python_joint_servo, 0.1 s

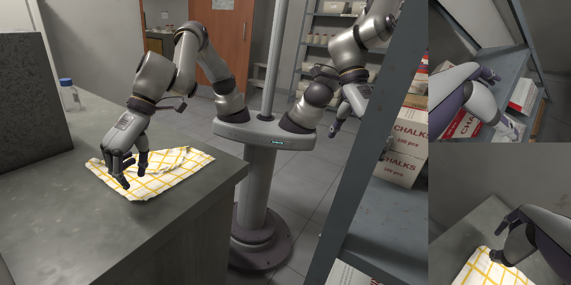R joints -9 50 68 -53 39 53, 733 -226 929, 0 0 -100, 97 -26 0, 13, tips 16 26 137, 25 76 138, 6 36 99, -11 31 89. L joints -8 15 101 121 -48 -111, 500 252 989, 0 0 -100, -85 -52 0, 106, tips 17 12 136, 28 -115 137, 6 -116 138, -18 -116 134. Camera 1105 83 1272, -84 -26 -48, -31 95 3
right.servo_j([-0.159, 0.871, 1.186, -0.923, 0.685, 0.929])
right.gripper.move(0.013)
right.move_thumb(0.016, 0.026, 0.137)
right.move_index(0.025, 0.076, 0.138)
right.move_middle(0.006, 0.036, 0.099)
right.move_ring(-0.011, 0.031, 0.089)
left.servo_j([-0.140, 0.269, 1.757, 2.120, -0.839, -1.942])
left.gripper.move(0.106)
left.move_thumb(0.017, 0.012, 0.136)
left.move_index(0.028, -0.115, 0.137)
left.move_middle(0.006, -0.116, 0.138)
left.move_ring(-0.018, -0.116, 0.134)

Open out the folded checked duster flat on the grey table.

right.servo_j([-0.163, 0.858, 1.223, -0.967, 0.691, 1.006])
right.gripper.move(0.014)
right.move_middle(0.005, 0.037, 0.099)
